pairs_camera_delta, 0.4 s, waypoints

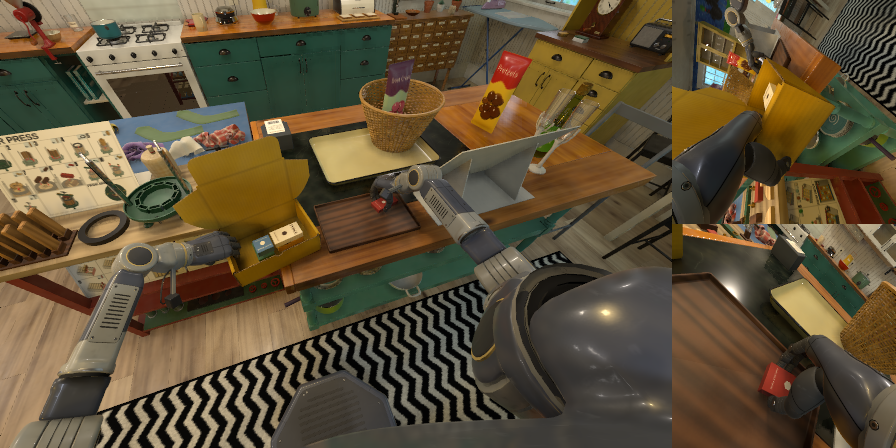R 155 -78 851, -4 58 81, -51 -71 49, 40, tips 15 12 124, 24 67 125, 6 68 125, -10 40 62, -21 40 56. L -313 94 711, 0 21 98, -92 39 -9, 4, tips 11 -37 121, 21 -56 124, 5 -55 126, -12 -55 122, -29 -56 109. Base. Head -17 51. Camera 638, 0 -62 -78

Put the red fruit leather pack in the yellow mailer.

R: position x=+2 y=-34 z=-47 rotation rx=+0.2 ry=-0.1 rz=+0.0 grip=-15 thumb thumb_x=+1 thumb_y=+20 thumb_z=-2 index index_x=-1 index_y=-10 index_z=-3 middle middle_x=-1 middle_y=-8 middle_z=-2 ring ring_x=+0 ring_y=+1 ring_z=-4 little little_x=+0 little_y=+1 little_z=-3 | L: position x=+0 y=-1 z=+0 rotation rx=+0.1 ry=+0.1 rz=-0.1 grip=-4 thumb thumb_x=+0 thumb_y=-21 thumb_z=-9 index index_x=+0 index_y=+12 index_z=-5 middle middle_x=+0 middle_y=+7 middle_z=-3 ring ring_x=+0 ring_y=+3 ring_z=-1 little little_x=+1 little_y=+2 little_z=-1 | base forward=+0 left=+0 turn_left=+0.0
